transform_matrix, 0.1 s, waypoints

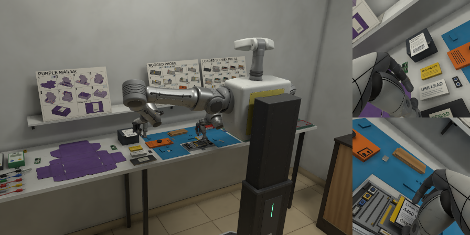R 481 39 59, 0 1 -100, 100 0 0, 29, tips 14 19 123, 17 80 124, 7 48 68, -11 46 60. L 460 461 152, 0 -1 -100, -97 -24 0, 5, tips 17 -36 122, 19 -66 124, 7 -47 80, -11 -43 71. Base. Camera -1085 1025 896, 83 -43 -35, -45 -89 2
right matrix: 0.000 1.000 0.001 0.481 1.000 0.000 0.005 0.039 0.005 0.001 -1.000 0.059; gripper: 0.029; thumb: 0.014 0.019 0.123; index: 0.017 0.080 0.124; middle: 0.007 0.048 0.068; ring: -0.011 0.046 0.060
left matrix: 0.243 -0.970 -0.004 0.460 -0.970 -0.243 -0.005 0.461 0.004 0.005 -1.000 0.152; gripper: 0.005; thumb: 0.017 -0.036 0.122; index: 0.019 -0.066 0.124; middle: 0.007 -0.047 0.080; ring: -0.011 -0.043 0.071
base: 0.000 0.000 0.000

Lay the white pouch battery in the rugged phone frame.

right matrix: -0.001 1.000 0.004 0.480 1.000 0.001 0.001 0.045 0.001 0.004 -1.000 0.036; gripper: 0.013; thumb: 0.014 0.024 0.123; index: 0.018 0.075 0.122; ring: -0.011 0.045 0.061
left matrix: 0.233 -0.972 0.002 0.460 -0.972 -0.233 -0.006 0.461 0.006 -0.001 -1.000 0.152; gripper: 0.004; index: 0.019 -0.065 0.124; middle: 0.006 -0.047 0.080
